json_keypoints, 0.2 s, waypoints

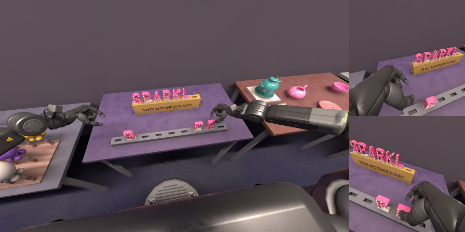R 422 -286 881, 0 42 -91, 100 0 0, 18, tips 15 24 124, 15 70 125, 7 44 74, -10 40 66, -21 39 59. L 444 290 954, 1 -57 -82, -100 0 -1, 19, tips 15 -23 124, 15 -71 126, 7 -44 74, -10 -40 66, -22 -39 59. Base. Head -8 52. Camera 73 -11 1412, 60 -9 -80, -15 -99 0
{"right": {"points": [422.0, -336.6, 990.1, 402.9, -286.4, 881.1, 440.7, -286.4, 881.0], "thumb": [14.9, 24.2, 124.1], "index": [15.4, 70.2, 125.5], "middle": [6.6, 43.7, 73.9], "ring": [-9.9, 40.2, 66.2], "little": [-21.3, 38.7, 59.2]}, "left": {"points": [442.9, 358.7, 1052.6, 424.1, 290.0, 954.0, 463.0, 290.1, 954.2], "thumb": [15.3, -23.2, 124.4], "index": [14.9, -70.5, 125.7], "middle": [6.6, -43.8, 74.2], "ring": [-9.8, -40.0, 66.1], "little": [-21.6, -39.5, 59.1]}, "base": [0.0, 0.0, 0.000], "head": [-0.146, 0.907]}

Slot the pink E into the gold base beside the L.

{"right": {"points": [422.7, -336.6, 988.4, 403.7, -286.4, 879.4, 441.4, -286.4, 879.3], "thumb": [15.1, 24.5, 124.1], "index": [15.3, 69.3, 125.4], "middle": [6.6, 43.8, 74.1], "ring": [-9.9, 40.2, 66.4], "little": [-20.6, 38.9, 58.8]}, "left": {"points": [443.2, 358.9, 1052.4, 424.4, 290.1, 954.0, 463.0, 290.1, 954.1], "thumb": [15.4, -22.5, 124.4], "index": [14.7, -70.4, 125.7], "middle": [6.5, -43.2, 73.4], "ring": [-9.8, -40.6, 65.5], "little": [-21.4, -39.5, 58.9]}, "base": [-0.1, -0.1, 0.000], "head": [-0.144, 0.906]}
